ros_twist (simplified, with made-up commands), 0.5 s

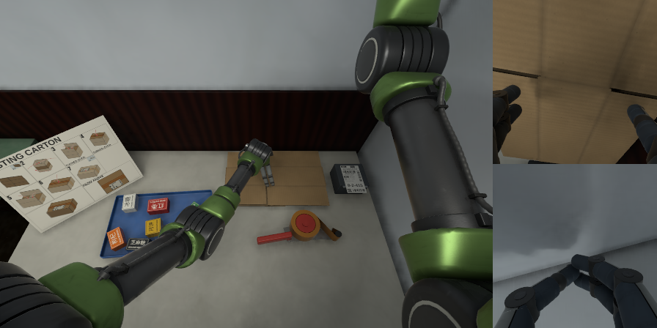R 781 -416 916, 64 -77 1, -15 -12 98, 0, tips 0 -4 144, 12 5 146, -12 5 146. L 662 -92 57, 0 -26 -97, 100 8 -2, 120, tips 0 69 145, 12 -68 146, -12 -68 146. Base. Head 0 55. Camera 108 -1 900, 57 0 -82, 0 -100 0

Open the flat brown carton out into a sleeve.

right_twist: {linear: {x: 0.000, y: 0.000, z: 0.000}, angular: {x: 0.00, y: 0.00, z: 0.00}}
right_gripper: {position: 0.000}
right_thumb: {thumb_x: 0.000, thumb_y: 0.000, thumb_z: 0.000}
right_index: {index_x: 0.000, index_y: 0.000, index_z: 0.000}
right_middle: {middle_x: 0.000, middle_y: 0.000, middle_z: 0.000}
left_twist: {linear: {x: 0.000, y: 0.000, z: -0.046}, angular: {x: 0.00, y: -0.01, z: 0.00}}
left_gripper: {position: 0.120}
left_thumb: {thumb_x: 0.000, thumb_y: 0.000, thumb_z: 0.000}
left_index: {index_x: 0.000, index_y: 0.000, index_z: 0.000}
left_middle: {middle_x: 0.000, middle_y: 0.000, middle_z: 0.000}
cmd_vel: {linear: {x: 0.000, y: 0.000}, angular: {z: 0.000}}
head: {pan: 0.00, tilt: 0.00}
